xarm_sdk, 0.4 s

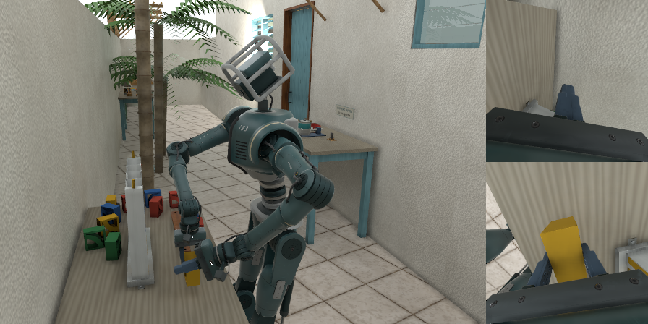R 336 121 126, 0 0 -100, 100 0 0, 48. L 401 346 231, 91 -24 -34, 33 -9 94, 0. Base. Camera 492 1413 865, -25 -93 -27, -96 26 0
right.set_servo_cartesian([335.8, 121.1, 125.6, -179.9, 0.2, 89.9])
right.set_gripper_position(370)
left.set_servo_cartesian([400.9, 345.9, 231.1, 109.9, -0.5, 75.3])
left.set_gripper_position(0)
base.move(0.0, 0.0, 0.0)

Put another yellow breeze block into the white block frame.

right.set_servo_cartesian([336.7, 121.9, 239.1, -179.9, 0.2, 80.9])
right.set_gripper_position(292)
left.set_servo_cartesian([400.7, 345.8, 231.2, 109.9, -0.5, 75.3])
base.move(0.0, -0.1, 0.0)
